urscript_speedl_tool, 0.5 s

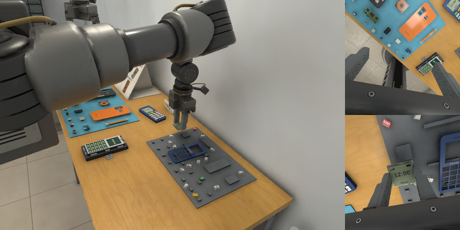R 53 470 740, -1 100 1, 50 1 -87, 39. L -312 212 878, 0 100 0, 89 0 -45, 110. Base. Camera 1384, 3 51 86, 100 -5 0

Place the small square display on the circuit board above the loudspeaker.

speedl(in_tool([-0.246, -0.052, -0.010, -0.02, 0.01, -0.02]), a=5) # right
rq_move(180) # right
speedl(in_tool([0.000, 0.000, 0.000, 0.00, 0.00, 0.00]), a=5) # left
rq_move(0) # left
set_base([0.000, 0.000, 0.000])
